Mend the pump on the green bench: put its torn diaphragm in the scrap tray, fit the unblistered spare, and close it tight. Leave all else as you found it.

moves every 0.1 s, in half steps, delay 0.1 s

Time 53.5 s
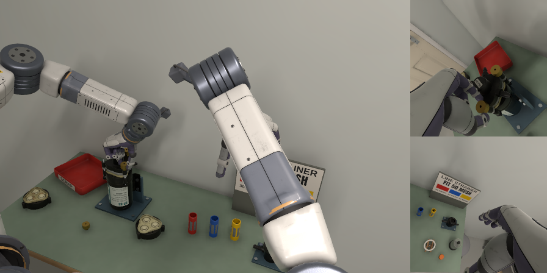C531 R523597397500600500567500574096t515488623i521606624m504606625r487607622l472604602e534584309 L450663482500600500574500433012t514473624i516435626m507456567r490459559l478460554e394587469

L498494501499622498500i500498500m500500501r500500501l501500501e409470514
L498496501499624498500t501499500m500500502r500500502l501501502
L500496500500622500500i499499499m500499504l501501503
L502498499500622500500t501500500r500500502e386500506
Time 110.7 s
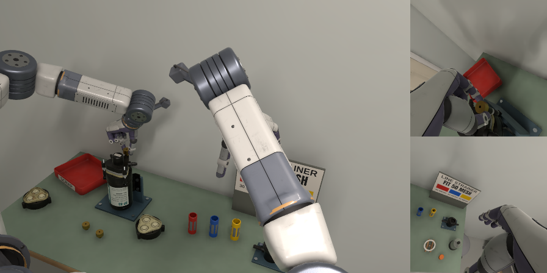C531 R523597398500600500567500574096t515488623i521606624m504606625r487607622l472604602e534585309 L449663502500600500567500426011t516471624i516436626m507455562r490457556l478458551e388592472

L497492500500624500500t500501500e391480512
L500494500500628500500t499501500i499499500m500501505r500502504l500502504e389484506
L502494499499628498500m500501507
L502496499499622498500i500499500m500503505r500501503l501503503
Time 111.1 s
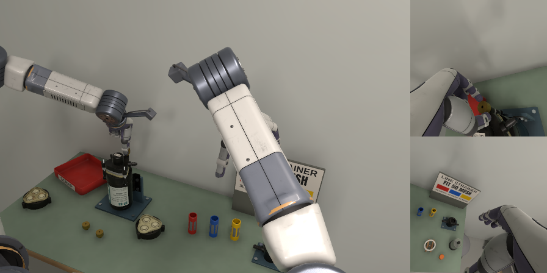C531 R523596397500600500567500574096t515488623i521606624m504606625r487607622l472604602e534585309 L449662502499600499492499400013t516473624i515435626m507456565r490459558l478460553e370588474

L500496500500612497500t499500500i500499500m500500505r500501505l501502503e415500492
L500498500500600497500m500500505
L500498500500588497500m500499504r500500504e461498494
L501500502499578498500l501500501
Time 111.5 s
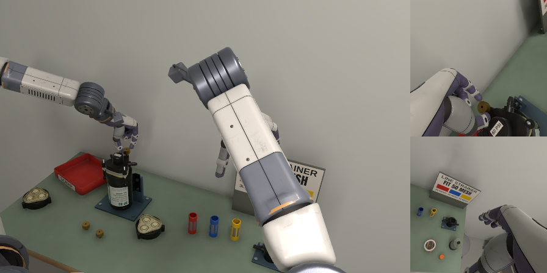C531 R523597397500600500567500574096t515488623i521606624m504606625r487607622l472604602e534585309 L449661501499600499427499431012t516473624i515433626m507457572r490460564l478462557e354588473

L501498504500572497500m500500501r500500502l501500501
L501500502500570497500
L501500502502572499500l500499501e498548504
L500500500500576500500m499500501e506562505
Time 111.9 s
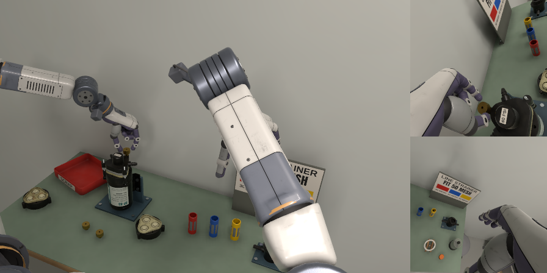C531 R523597397500600500567500574096t515488623i521606624m504606625r487607622l472604602e534585309 L449661501500600500404500474013t515473624i515433626m507457573r490460566l479462558e350591472

L497500500500580500500l500499501
L500500500500588500500
L500502500500600500500
L502504499500612500500
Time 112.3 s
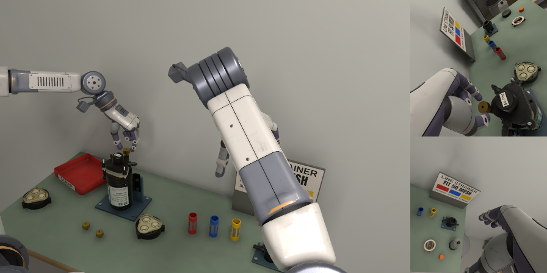C531 R523596397500600500567500574096t515488623i521606624m504606625r487607622l472604602e534585309 L449661501499600500404499529013t515473624i515433626m506457574r490460566l479461559e354601474

L502506499500620500500e624520502
L502508499500626500500
L500506500500628500500
L500504500501610502500t500498500i500503499e650500469
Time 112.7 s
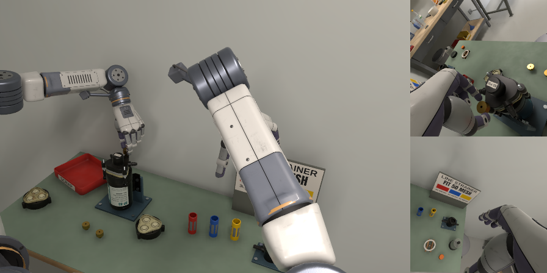C531 R523597398500600500567500574096t515488623i521606624m504606625r487607622l472604602e534585309 L449663501501600500455500589013t515473624i515433626m506457574r490460566l479461559e376606474

L500502497501564502500t501487497i502514496m500499498r500500499l500500499
L500502500502522503500t500497499i500503499m500499500r501500500l500500501
Lt501484495i502513496m500500499r500500498l501500499
Lt502470488i504525489m500500497r500500497l501500497
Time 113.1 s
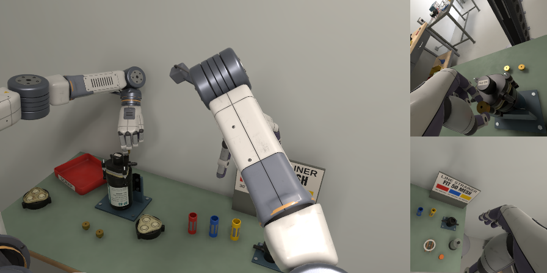C531 R523597397500600500567500574096t515488623i521606624m504606625r487607622l472604602e534585309 L449663501501600500492500600009t516471624i516438624m506456573r490460566l478461559e395606470

L498500501t504464483i506532483l501500497
Li505531484m500500497r500500497l501500497
L498498501500496500500t506465484m500500497r500500497
L500500500500462500500t507467485i505530485m500500497l500500498
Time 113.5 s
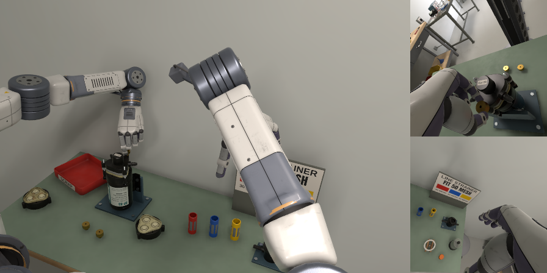C531 R523597397500600500567500574096t515488623i521606624m504606625r487607622l472604602e534585309 L449663501500600500492500600006t513469623i516440624m506456570r490460562l479461555e395606470

L500500500501416502500t507470487i505527487m500500497r500500497l500500498e387496527
L498500501501382502500t505473490i504523490m500500497l500499498
L498500501502374499500t504476492i504521492m500500497r500499497l500499498e342490517
L498500501500376497500t503478493i503519493m500500497
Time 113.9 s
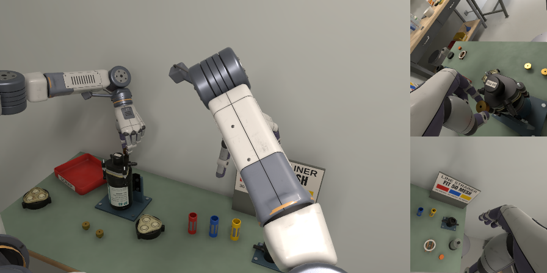C531 R523597397500600500567500574096t515488623i521606624m504606625r487607622l472604602e534584309 L449663501498600501439499580006t515469624i516439624m506456566r490460559l479460553e378605474

L499500498500382497500t503481494i503517494m500499498l500499499e376476496
L499500498500392497500t503484494i501516494r499499499l500499499
L500500500500408497500t503486495i502514495e439460490
L500500500499418498500i502513496r500498499l500499499
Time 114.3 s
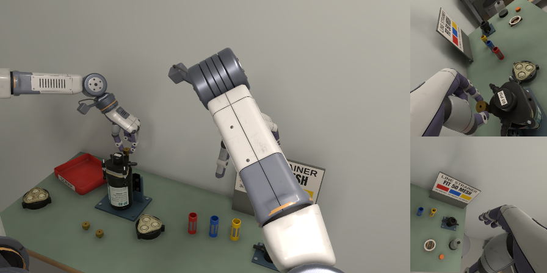C531 R523597397500600500567500574096t515488623i521606624m504606625r487607622l472604602e534585309 L449663501499600500401499516007t515469624i515438625m506455563r490459557l478459551e355602474

L500500500500424500500t504483494i503516494
L499500498500426500500t503479493i503520492
L500500497501428502500t504478492i504522491e500464497
L500502497501428502500t504477491i504523490e514464499
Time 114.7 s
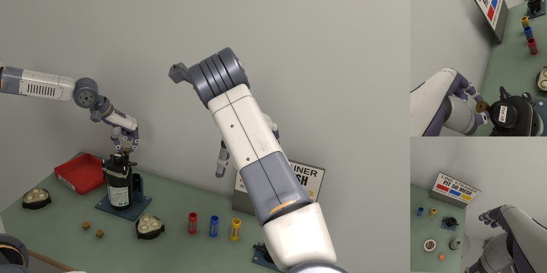C531 R523597397500600500567500574096t515488623i521606624m504606625r487607622l472604602e534584309 L449663501500600499406499465007t515469624i515438625m506455563r490457556l478458551e349594473

L502500499501424502500t504477492
L500500500503416500500t505476491i503524490
L500500500503408500500t505477492i504522491e546492506
L502500499501396502500t505478492i502521491
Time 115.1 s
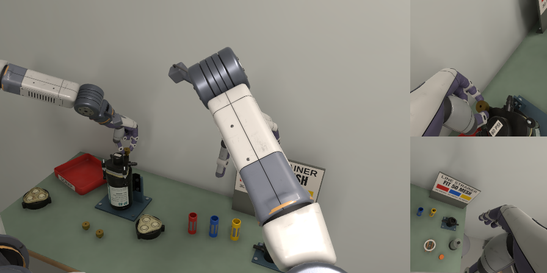C531 R523597397500600500567500574096t515488623i521606624m504606625r487607622l472604602e534585309 L449663501500600499431499427007t515468624i517438625m506455563r490457556l478458551e353590473

L502500499501384502500t506478492i500523490e595490506
L502500499501374502500t505479493i503521492
L502500499501372502500t504480493i502520492e615502496
L503500500501370502500i500521491
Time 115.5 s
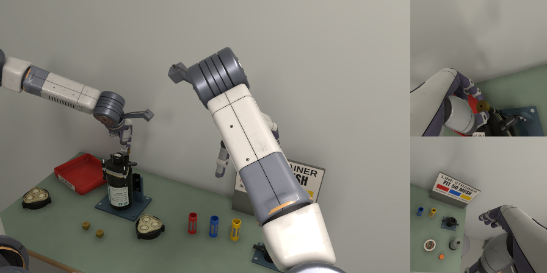C531 R523597397500600500567500574096t515488623i521606624m504606625r487607622l472604602e534585309 L448663501501600499510499401007t515468624i518438625m506455563r490457556l478458551e368589474

L503500500500374503500t504483494i502517493
L502500499501412504500t501492498i502507498e574518486
L502498499500462503500t499500500i501499500
L501496502501530502500t500503500i501498500
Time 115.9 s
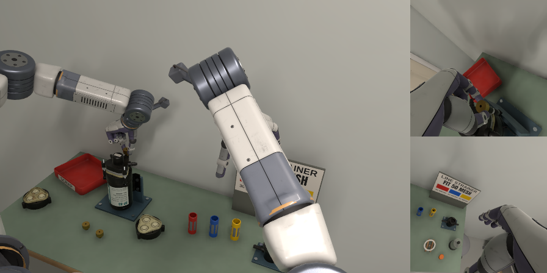C531 R523597397500600500567500574096t515488623i521606624m504606625r487607622l472604602e534585309 L449663501501600500572499431008t516469624i516437625m506455563r490457556l478458551e387592472

L500494503500584500500e434478511
L498492501500618500500
L497492500500626500500e388480509
L499494498500628500500i500501500e389490503
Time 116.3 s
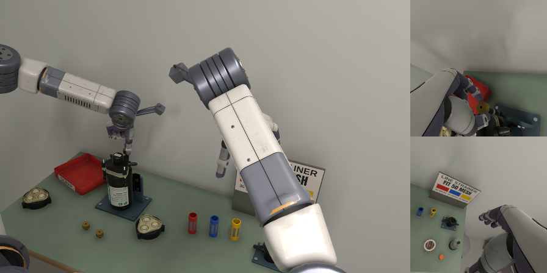C531 R523597397500600500567500574096t515488623i521606624m504606625r487607622l472604602e534585309 L449662502500600499524499403011t516472624i517436625m506455563r490457556l478458551e378589473

L500496500500628500500
L502496499502618499500
L500498500500604497500e430496491
L500498500499592498500
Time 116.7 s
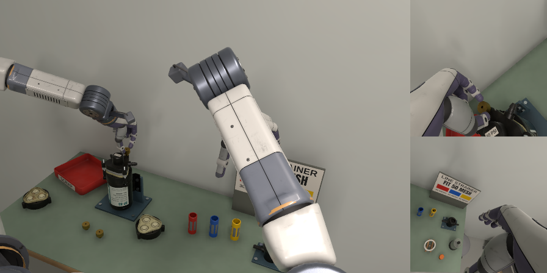C531 R523597397500600500567500574096t515488623i521606624m504606625r487607622l472604602e534585309 L449661501499600500445499416011t516472624i517436625m506455563r490457556l478458551e357589473

L500498503499584498500i500501500
L501500502500576497500i500502500
L500500503500570497500
L501500502502570499500i500501500e494536502
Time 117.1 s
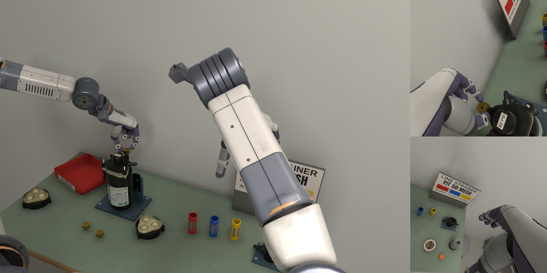C531 R523597397500600500567500574096t515488623i521606624m504606625r487607622l472604602e534585309 L449661501500600499409500458010t516472624i517437625m506455563r490457556l478458551e350589472

L500500500500574500500e504554505
L500502500500578500500t500501500i500499500m500501502r500501502l500501501
L498500501500584500500
L500502500500594500500l500500501
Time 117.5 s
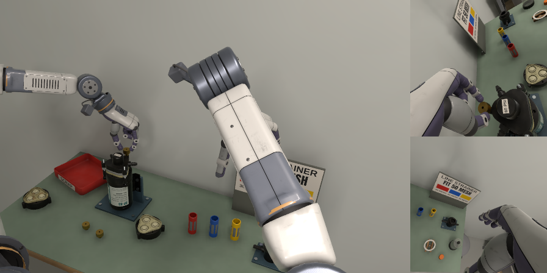C531 R523596397500600500567500574096t515488623i521606624m504606625r487607622l472604602e534585309 L449661501499600500400499506011t516472624i517437625m506456564r490458557l478459551e351598473

L500502497500604500500
L502506499500616500500
L500508500500624500500e638518497
L500508500500628500500e655506482
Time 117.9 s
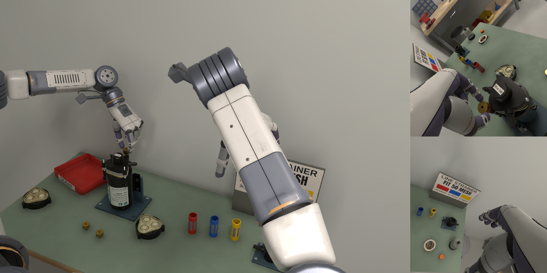C531 R523597397500600500567500574096t515488623i521606624m504606625r487607622l472604602e534585309 L449662501500600500429500571011t516472624i517436625m506456565r490458558l478458552e366604475

L500506500501624502500t499498501i498501501m500500509r500501508l501502507e661500468
L502502499501588502500t500497501i498497501l501502508
L499502498t499499500i498499500m500500507
Lt500493498i500507498m500500501l500500501
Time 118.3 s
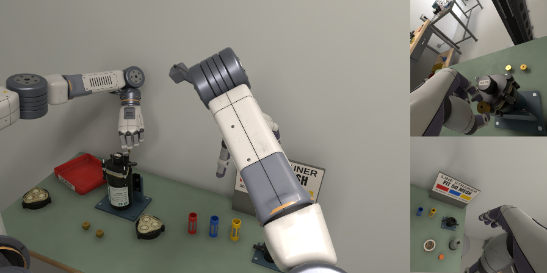C531 R524597397500600500567500574096t515488623i521606624m504606625r487607622l472604602e534585309 L449663501501600500491500600011t516472625i515434626m506457573r490459565l479461559e394606470

Lt501487496i502514496m500500497r500500497l500500498
Lt502479493i503520493
Lt503473490i504525489m500500497l501500497
Lm500500497r500500497
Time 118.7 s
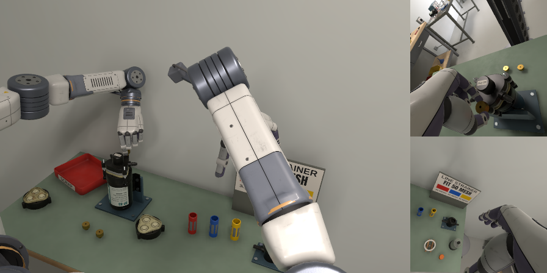C531 R523597397500600500567500574096t515488623i521606624m504606625r487607622l472604602e534585309 L449663501500600500492500600007t515470624i516439625m506456571r490459563l478461557e395606470

L500500500500482500500i502523490m500500497l501499498
L498500501500438500500t509470488i496525487m500500497r500500497l500499498
L498498501502398499500t513470487i497527486m500500497r500500497l500500498e365496531
L500498500502376499500t513472489i500525488m500500497l500500498
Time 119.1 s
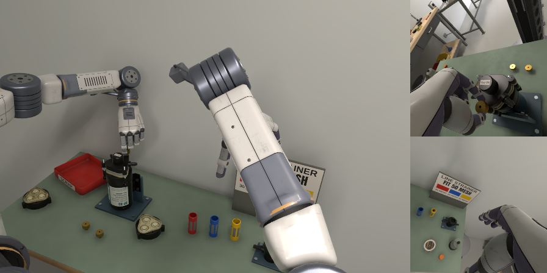C531 R523597397500600500567500574096t515488623i521606624m504606625r487607622l472604602e534585309 L448663501499600500467499594005t510468623i519440625m506456567r491459560l479460554e389606472

L501498502500372500500t512477491i502521491m500500497r499499497l500499498
L501500502499380498500t509482494i501515494m500499498l500499498e371480499
L500500500500386497500t507488497i498510497m500499498
Re500498500 L498498497500400497500t505491498i497508498r500499499l500499499e423462492
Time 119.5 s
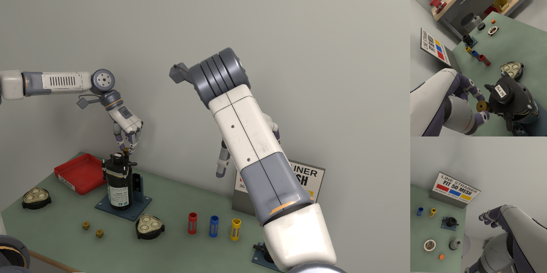C531 R523597398500600500567500574096t515488623i521606624m504606625r487607622l472604602e534585309 L449663502498600500409498540007t517469624i517439625m506456564r490459557l478459552e362604475

L499500498500414497500t501492498i500507498m500499499r500498499
L502500499500424497500t500494498e471460494
L502500499502426499500t500496499i501506498m500500501r500499500
L499500498500426500500t500493498i501508498
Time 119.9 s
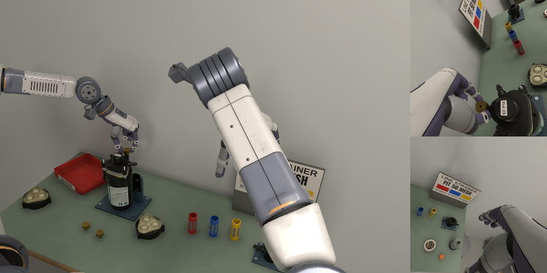C531 R523597397500600500567500574096t515488623i521606624m504606625r487607622l472604602e534585309 L449663501499600500401499483008t517470624i515438625m506455562r490457556l478458551e350597473

L499500498500428500500t501488497i502512496r500500501e506464498
L500502500500426500500t502483495i503518494
L500500500500420500500
L500500500500412500500t502484495r500500499e541490505
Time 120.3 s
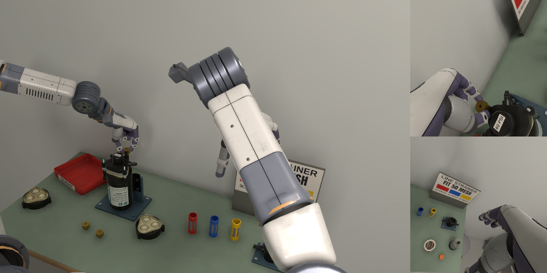C531 R523597397500600500567500574096t515488623i521606624m504606625r487607622l472604602e534585309 L449663501500600500421499439007t517468624i515438625m506455563r490457557l478458551e351590473

L500500500500400500500t501485495i502516494m500500499
L501500502500388500500t501487496i503516495
L501500502501376502500i503515495e604494504
L500500500501372502500
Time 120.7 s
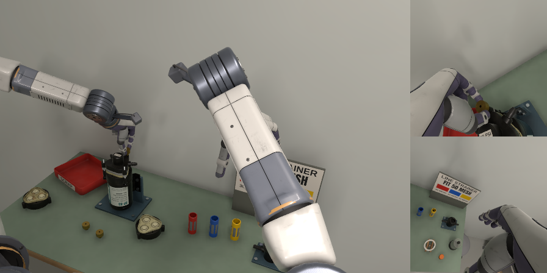C531 R523597397500600500567500574096t515488623i521606624m504606625r487607622l472604602e534585309 L449663502501600499478499402007t517469624i516438625m506455562r490457556l478458551e361589474

L500500500501372502500t501486496
L500500500498370501500i501514495e609520488
L500500500498388501500t501492498i501508498
L500498497498436501500t501498500i501501500
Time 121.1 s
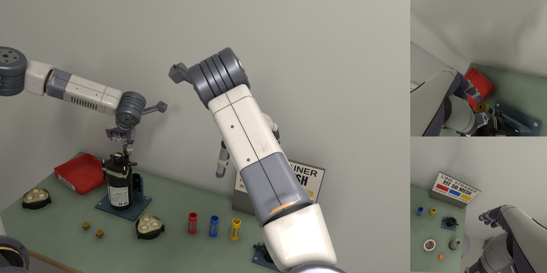C531 R523597397500600500567500574096t515488623i521606624m504606625r487607622l472604602e534585309 L449663502501600500560499420008t516469624i516438625m506455562r490457556l478458551e382591473

L499498498498496501500t501502500i501498500
L500496500498560501500t501503500i500497500e460478506
L498494501498604501500
L499492498500624500500
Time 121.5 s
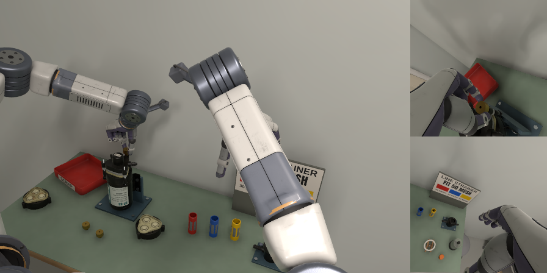C531 R523597397500600500567500574096t515488623i521606624m504606625r487607622l472604602e534585309 L449662502500600500553500415012t516472624i516435625m506455562r490457556l478458551e385591472

L499494498500628500500m500501504r500500503l501502502e384488507
L499496498500628500500t499500500i499499500m500501506r500501504l500501502
L502496499499624498500m500500506r500503505l500502506
L500498500499610498500m500500506r500502505e418502492
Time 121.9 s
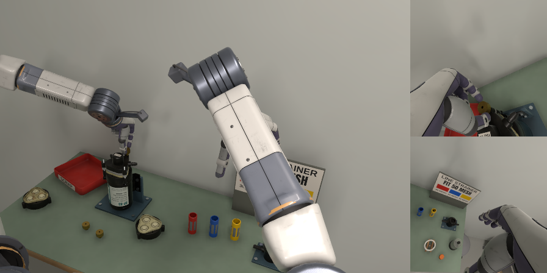C531 R523597397500600500567500574096t515488623i521606624m504606625r487607622l472604602e534585309 L449661501499600500470499404013t516473624i516434625m506456567r490458559l478459553e364588474

L500498500499598498500m500500505r500500504l500500502e444490491
L500498500499588498500t500501500m500501503r500499503l501500502
L501498502499578498500m500500502r500500502
L501500502500570497500m500500502r500500502l500500502
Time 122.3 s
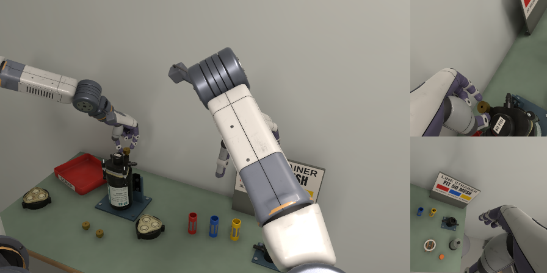C531 R523597397500600500567500574096t515488623i521606624m504606625r487607622l472604602e534585309 L449661501499600499418499442013t515473624i516434626m507457572r490459564l479460558e352587472

L501500502500568497500r500501501l500500501
L501500502502572499500l500500501e499552506
L498500501500578500500
L497502500500580500500
